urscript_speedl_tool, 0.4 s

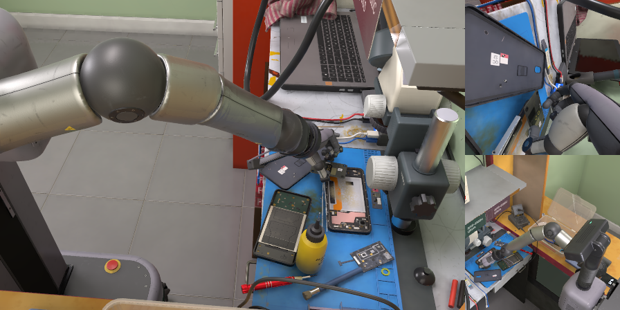R 189 618 589, 53 82 -19, 32 1 95, 20, tips 13 16 91, 14 61 92, 5 37 56, -8 35 50. Camera 654, 0 70 71, 100 0 0

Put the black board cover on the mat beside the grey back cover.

speedl(in_tool([-0.050, 0.120, 0.050, -0.01, -0.07, 0.01]), a=5)
rq_move(237)
set_thumb([0.000, 0.000, 0.000])
set_index([0.002, -0.004, -0.002])
set_middle([0.000, 0.000, 0.000])
set_ring([0.000, 0.000, 0.000])
